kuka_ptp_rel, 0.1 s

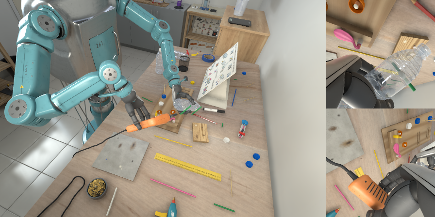R joints 35 52 -26 124 -136 87 113, 494 -327 984, 62 -53 -57, 11 78 -61, 39, tips 14 19 124, 21 73 125, 5 74 125. L joints 73 10 -101 66 4 -11 -67, 637 -79 906, 88 -47 8, 20 52 83, 30, tips 15 -23 123, 21 -68 125, 4 -68 125. Torso joints 326. Base. Camera 666 -668 1471, -19 67 -72, 94 34 7

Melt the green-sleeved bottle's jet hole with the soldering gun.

R: PTP_REL {A1 1.24, A2 -2.15, A3 -1.29, A4 -0.72, A5 -0.67, A6 1.38, A7 0.79}
R: GRIP(23.9)
L: PTP_REL {A1 0.11, A2 -1.42, A3 -0.78, A4 -2.54, A5 -0.13, A6 -0.26, A7 -0.37}
L: GRIP(15.0)
